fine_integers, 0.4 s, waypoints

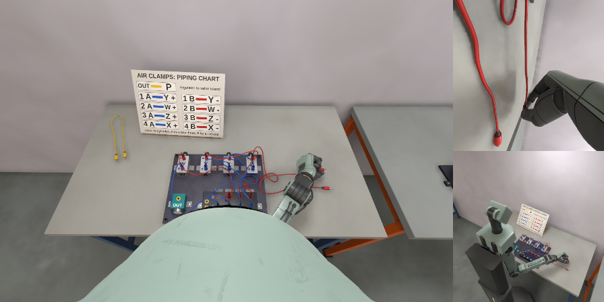R 519 -394 49, 17 -85 -50, 98 18 3, 0, tips 19 44 149, 22 72 150, 8 54 76, -13 52 67. Base. Head 0 56. Camera 101 0 811, 56 0 -83, 0 -100 0
51853,-39446,4906,14263,16790,-7859,0,1898,4386,14857,2180,7152,15045,846,5435,7588,-1350,5230,6684,0,0,0,14,9773

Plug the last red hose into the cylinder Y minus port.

52176,-38516,6910,14839,16465,-8150,0,2070,5291,14609,2319,6137,14733,844,5449,7596,-1348,5235,6675,21,0,3,-23,9772
